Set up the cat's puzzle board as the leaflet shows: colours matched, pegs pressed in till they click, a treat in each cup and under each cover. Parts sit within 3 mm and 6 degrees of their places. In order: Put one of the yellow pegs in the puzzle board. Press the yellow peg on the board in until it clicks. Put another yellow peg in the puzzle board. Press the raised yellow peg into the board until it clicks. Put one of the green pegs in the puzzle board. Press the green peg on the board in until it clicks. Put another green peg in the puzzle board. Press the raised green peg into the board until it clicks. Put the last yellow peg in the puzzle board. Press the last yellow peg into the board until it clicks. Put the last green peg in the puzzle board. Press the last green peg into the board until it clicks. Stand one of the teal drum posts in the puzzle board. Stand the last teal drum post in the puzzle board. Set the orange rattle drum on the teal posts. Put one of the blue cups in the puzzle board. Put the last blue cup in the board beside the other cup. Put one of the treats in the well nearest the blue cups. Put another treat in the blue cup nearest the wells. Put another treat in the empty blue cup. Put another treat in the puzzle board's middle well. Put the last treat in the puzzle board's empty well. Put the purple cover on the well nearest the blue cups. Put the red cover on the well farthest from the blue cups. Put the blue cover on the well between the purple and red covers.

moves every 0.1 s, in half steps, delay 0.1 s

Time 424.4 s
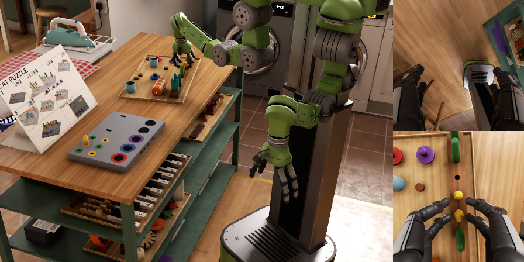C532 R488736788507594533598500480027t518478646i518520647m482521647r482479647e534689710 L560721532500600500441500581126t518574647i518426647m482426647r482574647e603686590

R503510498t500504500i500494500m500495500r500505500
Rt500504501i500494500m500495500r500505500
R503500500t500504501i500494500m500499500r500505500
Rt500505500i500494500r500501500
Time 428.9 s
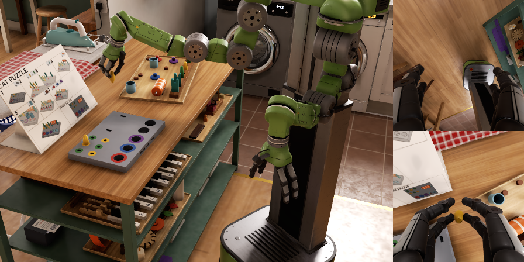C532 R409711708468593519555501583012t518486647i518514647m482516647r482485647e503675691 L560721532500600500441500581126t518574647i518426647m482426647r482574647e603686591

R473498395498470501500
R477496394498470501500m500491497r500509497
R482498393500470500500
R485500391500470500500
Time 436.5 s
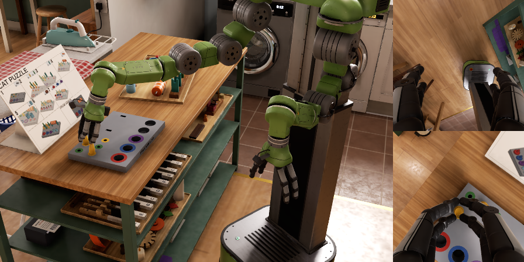C532 R404728607467594488468501595000t518495647i518509647m482508647r482488646e493670651 L561721532500600500441500581126t518574647i518426647m482426647r482574647e603686591

R504496502r500505500
Rr500506500
R505496504t500504498i500493497m500496498r500504498
R504498502r500503498
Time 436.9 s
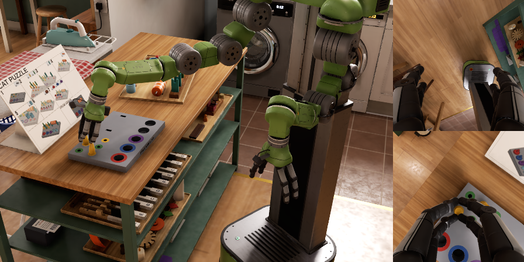C532 R404728607467594488468501595000t518494648i518507648m482506647r482492647e493670651 L561721532500600500441500581126t518574647i518426647m482426647r482574647e603686591

R502502503i500494497m500496498
R501506502t500504498i500493497m500495498r500504498
R501506502t500505498i500492497m500495498r500505498
R503504500m500494498
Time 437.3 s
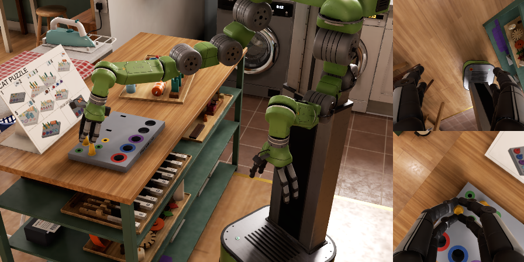C532 R404729607467594488468500595000t518495647i518507647m482505647r482492646e493671651 L561721532500600500441500581126t518574647i518426647m482426647r482574647e603686591

R501504502t500507498
R498506501t500506498
R498508501i500493497
R498510501t500505497m500495498
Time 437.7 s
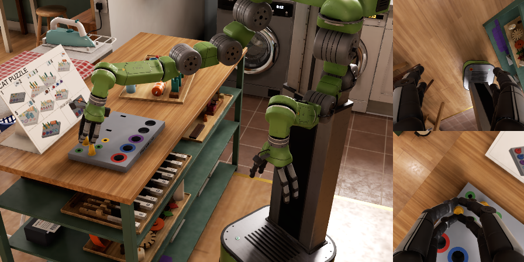C532 R404730607467594488468501595000t518495648i518507648m482504646r482492647e492670651 L561721532500600500441500581126t518574647i518426647m482426647r482574647e603686591

R501522502
R502536503t500504497
R504540505i500493497
R502532503i500494497
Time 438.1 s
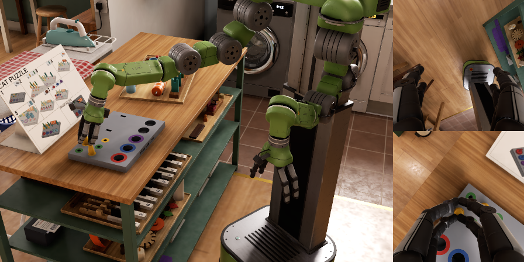C532 R403731606467594488468501595000t518495647i518507648m482504646r482491646e492670651 L561721532500600500441500581126t518574647i518426647m482426647r482574647e603686591

hold
Rt500504498
hold
R502520503t500500499i500498498m500498499r500503499
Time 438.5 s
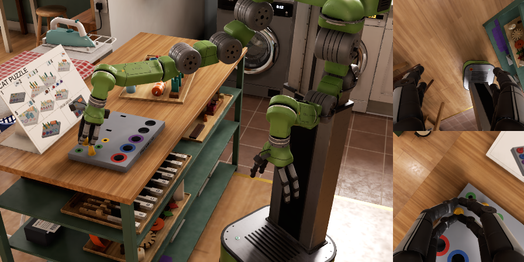C532 R403731607467593488468501595000t518494647i518507647m482505646r482491646e491670651 L561721532500600500441500581126t518574647i518426647m482426647r482574647e603687590

R502500503t500489500i500510500m500509501r500493501
R502476503t500478500i500521500m500520501r500484501
R501452502t500477500i500523501m500522501r500481501
R500444520498504501500t500485500i500516500
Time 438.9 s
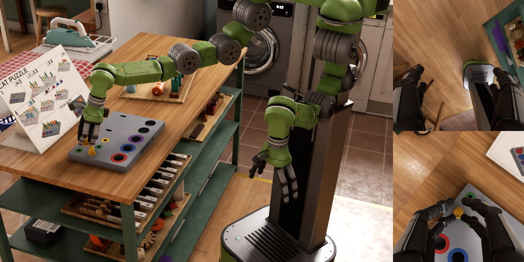C532 R403729607467594489468500595022t518480647i518518647m482516647r482483647e492670651 L560721532500600500441500581126t518574647i518426647m482426647r482574647e603687590

R496452548500512500500t500495500
R489466578502518499500
R483476596503522498500
R482486609503526498500t500501500i500499500
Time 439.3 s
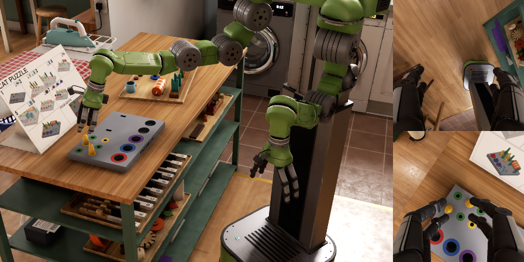C532 R402720618467594492477500597043t518470647i518529647m482528647r482472647e492668655 L561721532500600500441500581126t518574647i518426647m482426647r482574647e603686591

R483490610503526498500
R489492611503526498500
R495490612503526498500t500501500
R502492612502528499500
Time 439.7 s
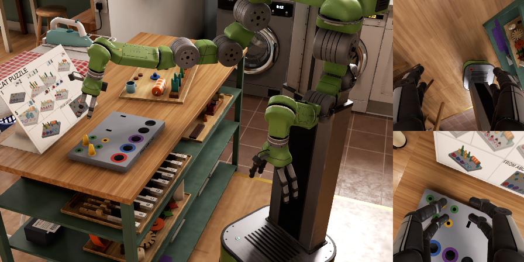C532 R398718641467594499496499600041t518471647i518529647m482528647r482472647e492670664 L560721532500600500441500581126t518574647i518426647m482426647r482574647e603686591

R502494612503528500500
R505496612504526499500
R508494610504526499500
R513494610503528500500
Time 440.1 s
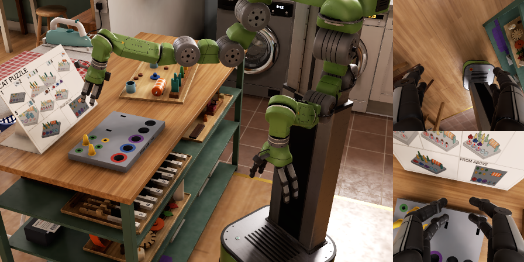C532 R399717665468595507515498599041t518472647i518528647m482528647r482472647e493672673 L561721532500600500441500581126t518574647i518426647m482426647r482574647e603686591

R518496609503528500500
R521496610503528500500
R524496607503528500500
R527496608504528499500
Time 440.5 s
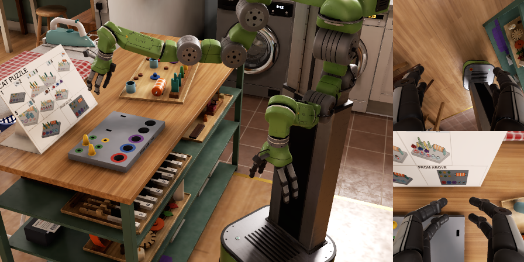C532 R402716689470594515535497594041t518472647i518528647m482528647r482472647e496674682 L561721532500600500441500581126t518574647i518426647m482426647r482574647e603686591

R530496605504528499500
R534498605503528500500
R539498604503528500500
R541496604504528502500
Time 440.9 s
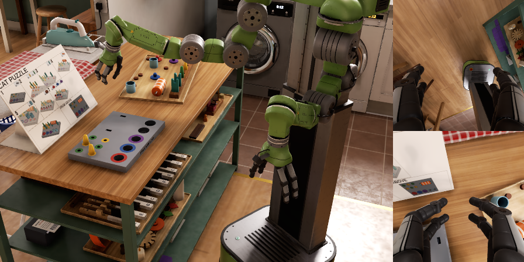C532 R409716711473594522553495585041t518472647i518528647m482528647r482472647e499676690 L560721532500600500441500581126t518574647i518426647m482426647r482574647e603686591

R545496602506528501500
R548496599506528501500
R549496598504528502500
R554498597504530502500
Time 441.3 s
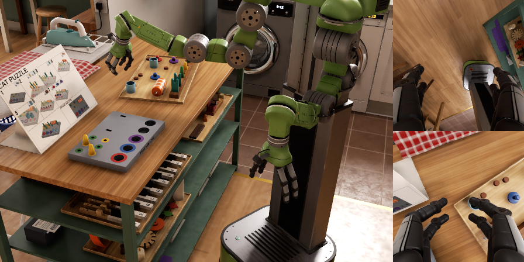C532 R418716733477593529569494572041t518472647i518528647m482528647r482472647e504678697 L560721532500600500441500581126t518574647i518426647m482426647r482574647e603686591

R555498596506530501500
R559498594506528501500
R560496592506530501500
R563498590506530501500
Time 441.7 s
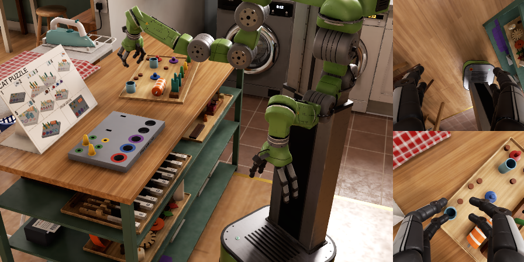C532 R430715753483592536583493556041t518472647i518528647m482528647r482472647e508680703 L560721532500600500441500581126t518574647i518426647m482426647r482574647e603686591

R566498590507530502500
R568500589507530502500
R569498588507530502500
R570498585507530502500
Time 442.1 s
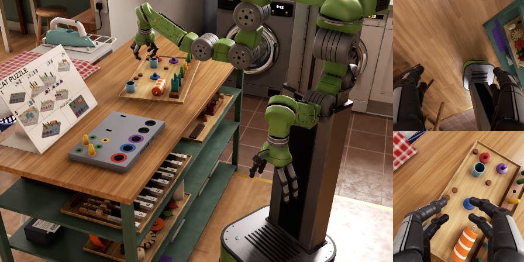C532 R443715773490590543593493536041t518472647i518528647m482528647r482472647e513682709 L560721532500600500441500581126t518574647i518426647m482426647r482574647e603686590

R572498586507530502500
R571500584507530502500
R573500583507530502500
R574502582507530502500
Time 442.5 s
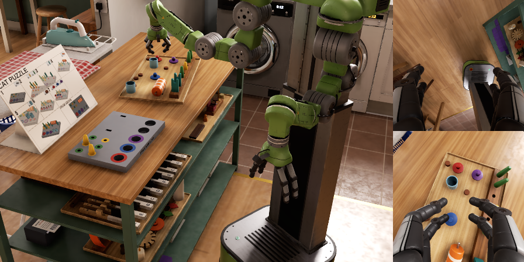C532 R458716791499588548599494514041t518472647i518528647m482528647r482472647e517683715 L560721532500600500441500581126t518574647i518426647m482426647r482574647e603686590

R576500583508530501500
R576502583508530501500
R576504580510530503500
R576508580508528504500
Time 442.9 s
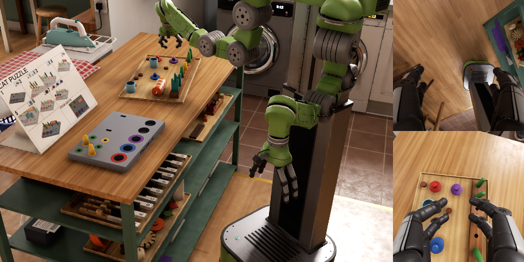C532 R474716809509585551600495492041t518472647i518528647m482528647r482472647e520683722 L560721532500600500441500581126t518574647i518426647m482426647r482574647e603686590

R576508580510528503500
R571510574510526503500
R562516566508524501500
R550518553507518502500
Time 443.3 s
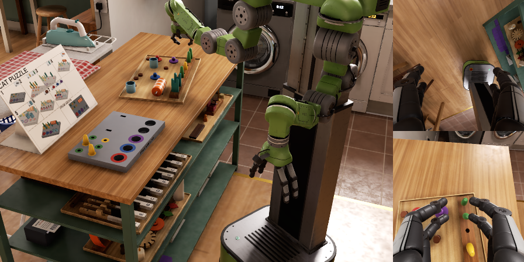C532 R489719825517583554596498472041t518472647i518528647m482528647r482472647e523684730 L561721533500600500441500581126t518574647i518426647m482426647r482574647e603686590

R539520538506514501500
R525520523504508502500
R514516512503504500500
R506512505
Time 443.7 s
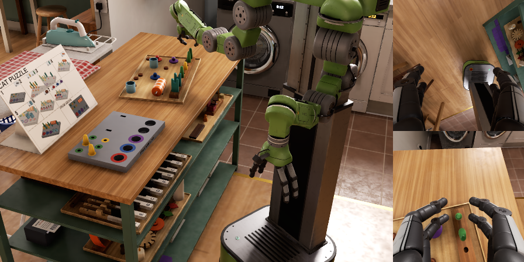C532 R497723833522581554593500463041t518472647i518528647m482528647r482472647e524684734 L561721533500600500441500581126t518574647i518426647m482426647r482574647e603686590

hold
hold
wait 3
R502498496
hold
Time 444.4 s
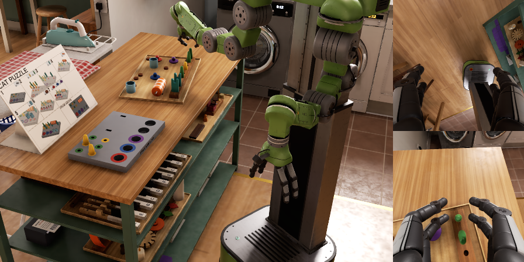C532 R497725833522581554593500463041t518472647i518528647m482528647r482472647e524684735 L561721533500600500441500581126t518574647i518426647m482426647r482574647e603686590

R500498497
hold
hold
R502502499t500501500i500499500m500499500r500502500
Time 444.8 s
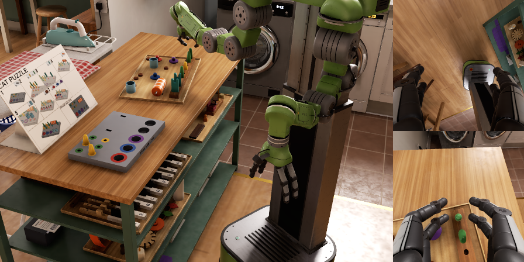C532 R497724833522581555593500463041t518472647i518528647m482528647r482472647e524685734 L561721533500600500441500581126t518574647i518426647m482426647r482574647e603686590

R502512499t500506500i500494500m500494500r500506500
R499524498501500502500
R499538498t500506500i500494500m500494500r500506500
R502544499t500506500i500494500m500494500r500506500
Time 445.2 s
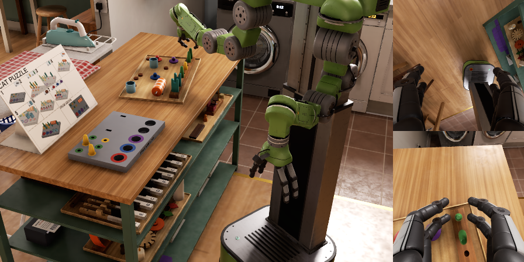C532 R496727833522581555593500463032t518476647i518525647m482524647r482476647e524686734 L561721533500600500441500581126t518574647i518426647m482426647r482574647e603686590

R503540498t500506500i500494500m500494500r500506500
R502526499t500506500i500494500m500494500r500506500
R502512499t500506500i500494500m500494500r500506500
Rt500505500i500494500m500494500r500506500
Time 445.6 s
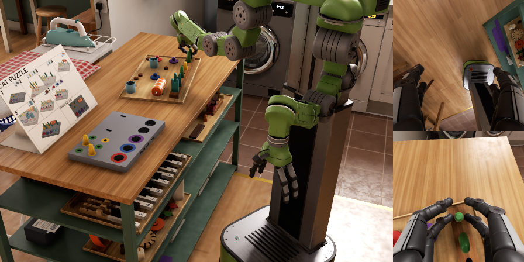C532 R496735833522581555593500463019t518483647i518518647m482518647r482483647e524688734 L560721533500600500441500581126t518574647i518426647m482426647r482574647e603686590

Rt500505500i500494500m500499500r500501500
Rt500505500i500494500m500500499r500501499
Rt500505500i500494500
R503500500t500505500i500494500
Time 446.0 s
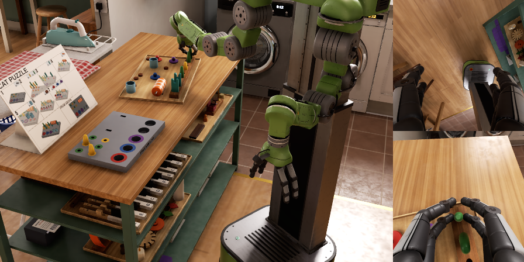C532 R496736832521581555593500463006t518490647i518511647m482516647r482484648e525689733 L561721532500600500441500581126t518574647i518426647m482426647r482574647e603686590

Rt500501499i500498499m500498499r500503499
Rt500507496i500488494m500486495r500514495
Rt500518489i500474483m500471486r500530485
Rt500527482i500462471m500458473r500542472
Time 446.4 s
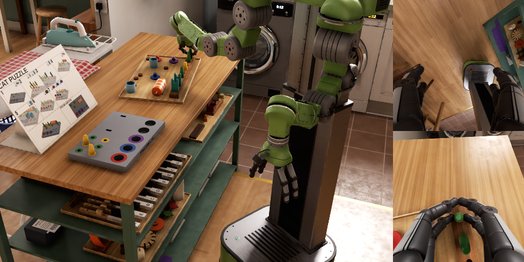C532 R496736833521581555593500463000t518494646i518506646m482515646r482485647e525689734 L561721533500600500441500581126t518574647i518426647m482426647r482574647e603686590

R502494499t500522487i500469479m500465480r500536479
R502490499t500514492i500478487m500473487r500527486
R503480500t500507496i500488493m500483493r500518492
R503474500t500500499i500498498m500492497r500508497
